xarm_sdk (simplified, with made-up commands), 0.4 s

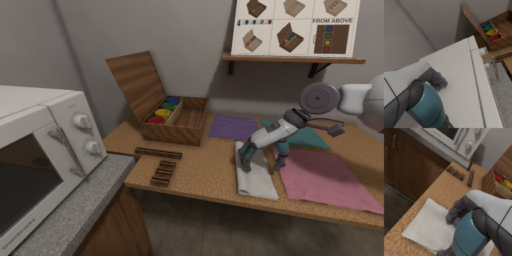R 566 -326 947, -6 -8 -99, 36 93 -10, 70, tips 21 13 153, 30 104 155, 6 104 155. L 495 428 1213, 0 0 -100, -100 0 0, 119, tips 21 14 152, 30 -130 154, 6 -130 154. Base. Head -12 31. Camera 248 -18 1325, 84 -17 -52, -20 -98 0
right.set_servo_cartesian([565.7, -325.8, 947.1, -174.2, -1.4, 158.5])
right.set_gripper_position(501)
right.move_thumb(21.0, 13.4, 153.0)
right.move_index(30.1, 103.5, 155.0)
right.move_middle(5.6, 104.2, 154.6)
left.set_servo_cartesian([494.7, 428.1, 1213.0, -180.0, 0.0, -90.0])
left.set_gripper_position(850)
left.move_thumb(21.4, 13.5, 151.9)
left.move_index(29.9, -129.6, 153.6)
left.move_middle(5.8, -130.1, 154.5)
base.move(0.0, 0.0, 0.0)
head.move(-11.6, 31.5)

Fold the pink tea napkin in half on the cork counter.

right.set_servo_cartesian([565.3, -373.0, 948.1, -176.7, -0.3, 157.5])
right.set_gripper_position(485)
right.move_thumb(21.2, 16.9, 153.0)
right.move_index(30.1, 102.6, 155.0)
right.move_middle(5.6, 103.3, 154.6)
left.set_servo_cartesian([494.8, 427.8, 1213.0, -180.0, 0.0, -90.0])
base.move(0.2, -0.1, 0.0)
head.move(-11.5, 31.5)
